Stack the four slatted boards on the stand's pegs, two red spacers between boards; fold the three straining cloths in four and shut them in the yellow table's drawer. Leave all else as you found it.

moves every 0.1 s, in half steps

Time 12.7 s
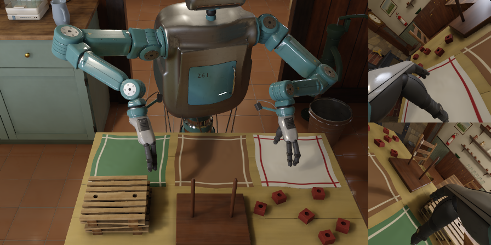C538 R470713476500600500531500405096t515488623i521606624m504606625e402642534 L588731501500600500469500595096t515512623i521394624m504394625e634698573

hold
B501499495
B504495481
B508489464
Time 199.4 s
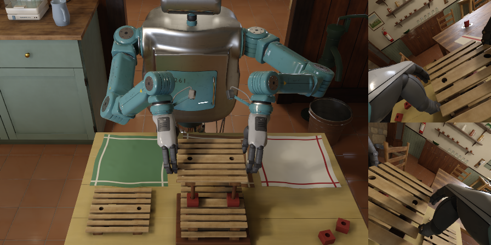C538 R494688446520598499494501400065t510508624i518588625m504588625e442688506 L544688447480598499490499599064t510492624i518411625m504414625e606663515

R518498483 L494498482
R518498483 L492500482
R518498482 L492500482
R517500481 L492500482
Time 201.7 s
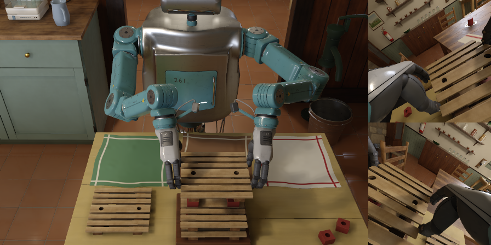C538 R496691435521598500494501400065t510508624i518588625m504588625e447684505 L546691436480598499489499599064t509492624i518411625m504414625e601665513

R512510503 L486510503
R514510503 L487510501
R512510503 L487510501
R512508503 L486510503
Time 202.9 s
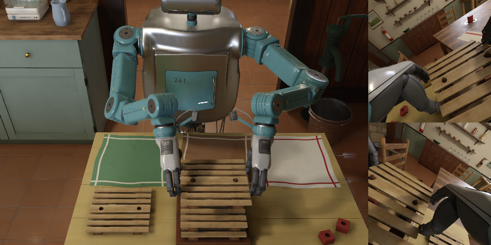C538 R496699435521598500494501400065t510508624i518588625m504588625e446689506 L546698436481598499489499599064t509492624i518411625m504414625e602669513

R514510503 L486510503
R512510503 L486510503
R512508503 L486510503
R514508503 L487510501
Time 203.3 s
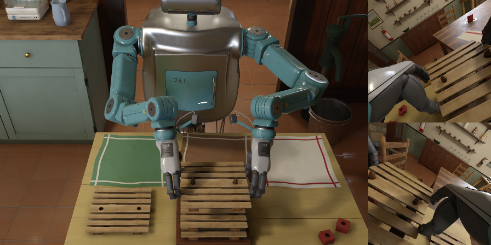C538 R496701435521598500494501400065t510508624i518588625m504588625e445690507 L546701436480598499489499599064t509492624i518411625m504414625e602670514

R514510503 L487510501
R512510503 L486510503
R512508503 L486510503
R514508503 L486510503
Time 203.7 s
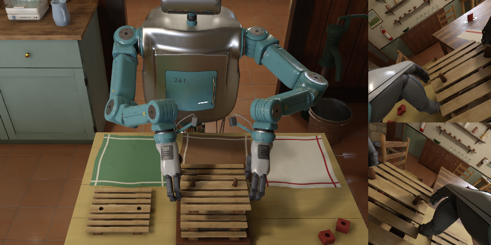C538 R496704435521598500494501400065t510508624i518588625m504588625e445692507 L546703436480598499489499599065t509492624i518411625m504414625e602671514

R514510503 L486510503
R512510503 L486510503
R512508503 L486510503
R514508503 L486510503
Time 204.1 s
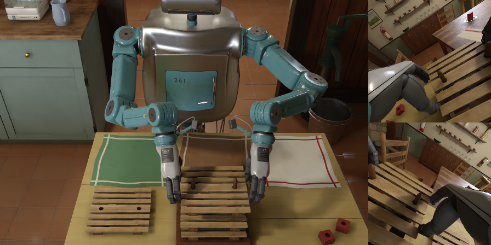C538 R497706435520598500494501400065t510508624i518588625m504588625e445693508 L546706436480598498489499599065t509492624i518411625m504414625e602672514

R514510503 L486510503
R514510503 L484510502
R512510503 L484510502
R512508503 L484510502
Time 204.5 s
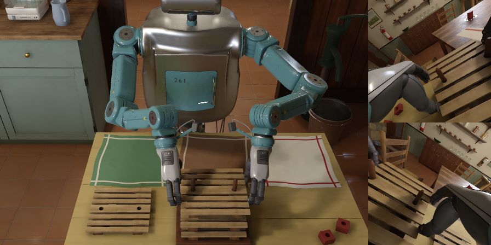C538 R497709435520598500494501400065t510508624i518588625m504588625e445695509 L546708436481598499489499599064t509492624i518411625m504414625e602674514

R514508503 L486510503
R514508502 L486510503
R514510502 L486510503
R514508503 L484510502
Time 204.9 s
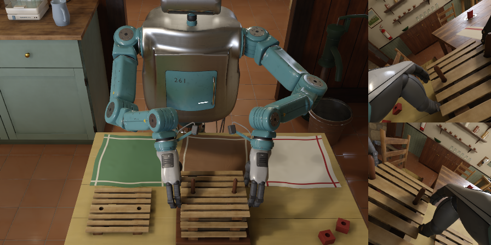C538 R497711435520598500494501400065t510508624i518588625m504588625e445696509 L546710436481598498489499599064t510492624i518411625m504414625e602675515

R514506503 L484508502
R514504503 L484504502
R514504503 L486502503
hold
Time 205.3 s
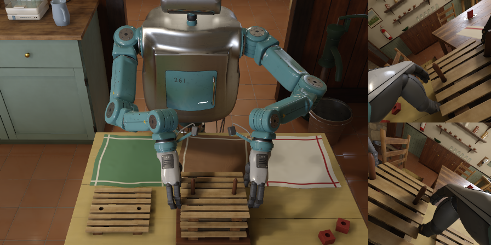C538 R497712435521598499494500400065t510508624i518588625m504588625e445696510 L546712436480598498489500599065t510492624i518410625m504414625e602676515

hold
R512504503 L487502501
R509504504 L488502502
R501504503t505500500i503496500m500495500 L497502501
R491504501 L506502502i502500500
R478502502t503497500i502500500m500501500 L521500502499500502500m500499500
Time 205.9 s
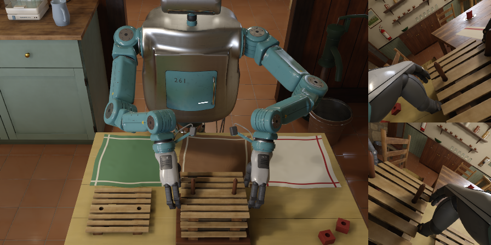C538 R495713435521598500495501400062t514508624i521586625m504584625e444697510 L547712436480598498490500599065t513492624i520410625m504414625e603676515

R460496503 L540496503500496506500t503499500i501501500m500501500
R440494503t501499500i500501500m500502500e450506505 L563490504498488514500t501494500i501504500m500502500
R425494504t501499500i500502500m500502500e436504508 L578488506497482518500t501489500i501507501m500504500
R422498505500500500500 L578492504498478516500t500499500i500501500m500501500
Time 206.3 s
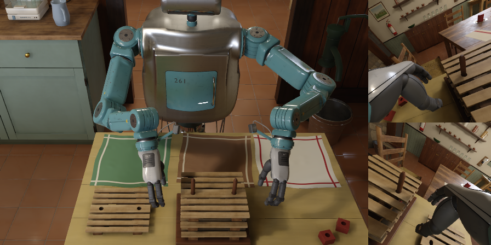C538 R481712436521598499495500400067t515506624i521588625m504588625e434698511 L561710437470595494480500598055t516486624i521415626m504416625e612677522

R427500504 L573498502498478514500i500502500m500501500
R430506501 L572504499499476513500i500501500
R433510500 L571508497499472508500t500501500m500501500
R434512503 L569508496497470507500t500497500i500501500e522498524
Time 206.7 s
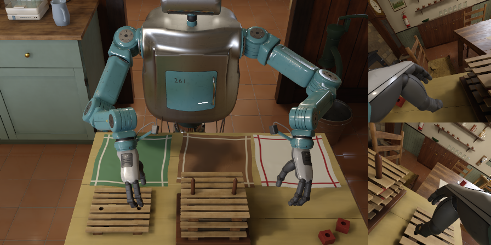C538 R468713436521598499495500400068t515506624i521589625m504589625e424700515 L575711436464593488464499593058t515490624i521416626m504417625e619678528

R432514502 L567512495498468506500t500492500i500503500m500502500e521498524
R435516501500498500500 L565514494496466505500t500499500i500500499m500501500
R435518501 L563516494496466505500t500495500i500504500m500503500
R436520502 L563514494496466505500t500502500i500501500m500501500
